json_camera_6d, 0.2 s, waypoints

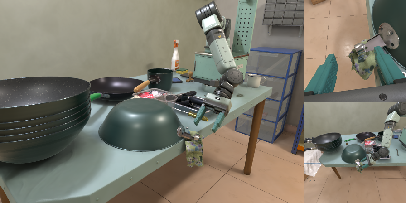R 199 86 844, -53 79 -31, -78 -31 55, 63. Camera 1110, 2 -94 -33
{"arm": {"position": [0.199, 0.086, 0.844], "rotation": [-0.339, -0.536, -0.773, -0.775, -0.306, 0.553], "gripper": 0.063}}

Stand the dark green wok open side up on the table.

{"arm": {"position": [0.220, 0.097, 0.854], "rotation": [-0.405, -0.683, -0.608, -0.593, -0.310, 0.743], "gripper": 0.066}}
